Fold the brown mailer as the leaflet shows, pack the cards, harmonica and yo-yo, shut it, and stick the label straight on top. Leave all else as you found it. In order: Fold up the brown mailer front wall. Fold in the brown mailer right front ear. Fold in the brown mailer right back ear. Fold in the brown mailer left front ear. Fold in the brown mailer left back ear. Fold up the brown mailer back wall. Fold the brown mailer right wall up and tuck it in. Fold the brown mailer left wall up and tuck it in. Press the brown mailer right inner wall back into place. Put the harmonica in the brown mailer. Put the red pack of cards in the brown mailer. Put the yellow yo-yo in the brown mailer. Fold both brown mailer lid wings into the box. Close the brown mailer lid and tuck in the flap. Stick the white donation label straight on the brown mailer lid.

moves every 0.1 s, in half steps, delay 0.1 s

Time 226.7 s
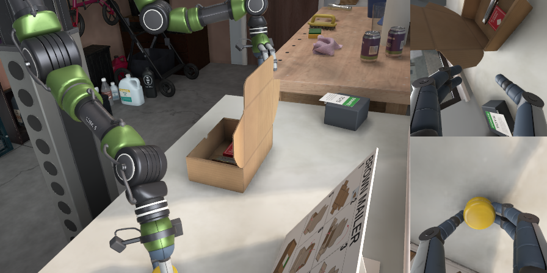C529 R472645369500600500467500594040t500472646i512529647m488527647e413552443 L545601526511561422491579561060t500539646i512462647m488462647e455558572

Rt500506498i500495499m500497499
Rt500513497i500490498m500493498
Ri500491498
Ri500491498m500492498
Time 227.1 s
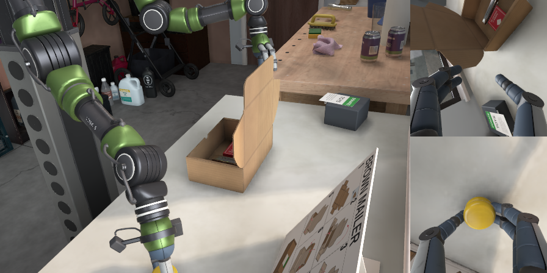C529 R472645369500600500467500594038t500473645i512529647m488527647e413552443 L545601526511561422491579561060t500539646i512462647m488462647e455558572

R499500502m500491498
Ri500490498
hold
R499498502t500512497i500489498m500490498
R499490502t500513496i500488497m500489497
R499476502t500514496i500487497m500488497
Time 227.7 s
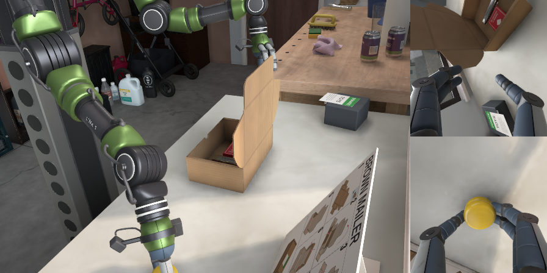C529 R472645369500600500467500594037t500473645i512528647m488527647e413551443 L545601526511561422491579561060t500539646i512462647m488462647e455558572

R497458500
R499444502
R497454500
hold
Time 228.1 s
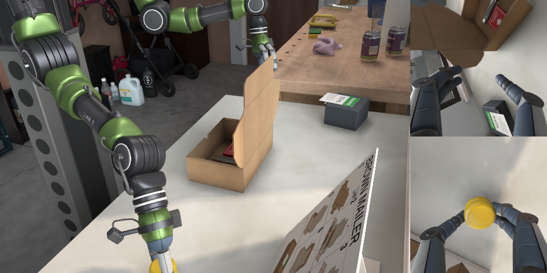C529 R472638369500600500467500594037t500474645i512528647m488527647e411553446 L545601526511561422491579561060t500539646i512462647m488462647e455558572

hold
hold
hold
R513488542500494500500
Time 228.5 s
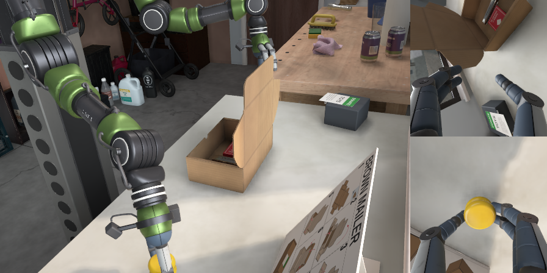C529 R472637369500600500467500594037t500474645i512528647m488527647e410554447 L545601526511561422491579561060t500539646i512462647m488462647e455558572

R524476584498488499500
R535470617498484499500
R536466625498482499500
R536466625498482499500
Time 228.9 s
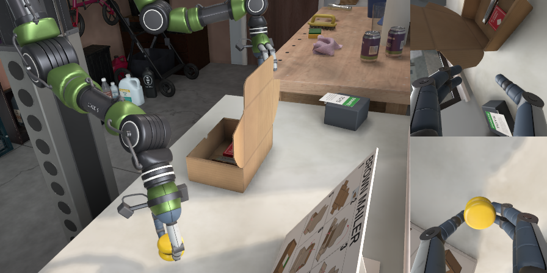C529 R477632385501600499459501591037t500474645i512528647m488527647e405558457 L545601526511561422491579561060t500539646i512462647m488462647e455558572

R537468623500482497500
R538468622500480497500
R540470623501480498500
R540470623503478500500
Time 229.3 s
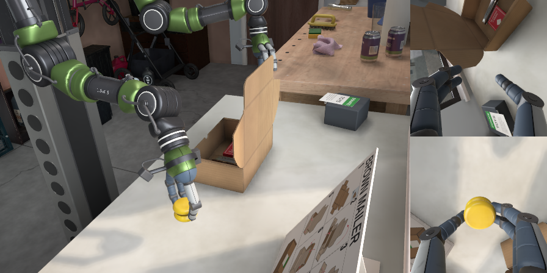C529 R484627406502600498449503586037t500474645i512528647m488527647e400560466 L545601526511561422491579561060t500539646i512462647m488462647e455558572

R543470623503476500500
R544470621503474500500
R544470621503474500500
R544472621503474500500
